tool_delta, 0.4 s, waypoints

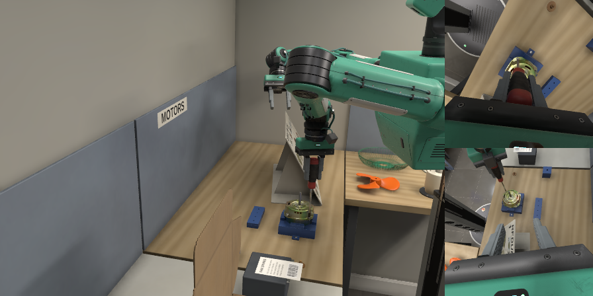R 215 350 1504, 0 74 -67, -100 0 -1, 50. L 288 510 1222, -1 100 -7, -99 -1 -13, 29. Base. Camera 1563, 0 32 95, 100 0 0

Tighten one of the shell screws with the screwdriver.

R500500500 L499499500506501394471 B500500500
